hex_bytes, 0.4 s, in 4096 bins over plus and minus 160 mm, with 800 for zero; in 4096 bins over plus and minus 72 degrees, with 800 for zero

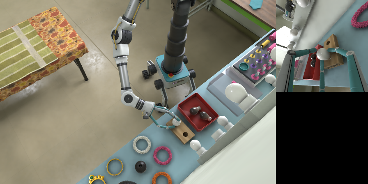R 163 1133 417, 89 29 -35, -28 96 9, 46, tips 0 -29 199, 25 15 199, -25 15 200. Base. Camera 1194, -3 88 47, 100 4 0

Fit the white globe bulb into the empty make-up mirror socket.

7F27FD8105918178BAA948007B48008368277FE7BD8297FE800800800
